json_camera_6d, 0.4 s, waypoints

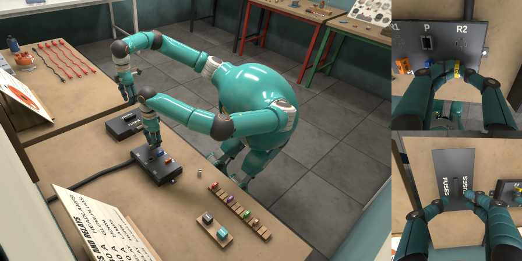R -306 -139 1193, -1 80 60, 70 44 -56, 27, tips 0 -23 146, 12 22 147, -12 22 147. L -184 60 1112, -2 80 60, -65 -47 60, 2, tips 0 10 144, 12 -9 146, -12 -9 146. Base. Camera 1641, 6 -76 -65
{"right": {"position": [-0.306, -0.139, 1.193], "rotation": [0.714, -0.417, 0.562, 0.700, 0.438, -0.564], "gripper": 0.027, "thumb": [0.000, -0.023, 0.146], "index": [0.012, 0.022, 0.147], "middle": [-0.012, 0.022, 0.147]}, "left": {"position": [-0.184, 0.060, 1.112], "rotation": [-0.758, 0.382, -0.529, -0.652, -0.470, 0.595], "gripper": 0.002, "thumb": [0.000, 0.010, 0.144], "index": [0.012, -0.009, 0.146], "middle": [-0.012, -0.009, 0.146]}, "base": [0.000, 0.000, 0.000]}

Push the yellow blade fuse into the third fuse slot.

{"right": {"position": [-0.307, -0.139, 1.193], "rotation": [0.714, -0.417, 0.562, 0.700, 0.438, -0.565], "gripper": 0.027, "thumb": [0.000, -0.023, 0.146], "index": [0.012, 0.022, 0.147], "middle": [-0.012, 0.022, 0.147]}, "left": {"position": [-0.184, 0.063, 1.114], "rotation": [-0.759, 0.384, -0.526, -0.651, -0.468, 0.598], "gripper": 0.000, "thumb": [0.000, -0.017, 0.127], "index": [0.012, 0.012, 0.135], "middle": [-0.012, 0.014, 0.134]}, "base": [0.000, 0.000, 0.000]}
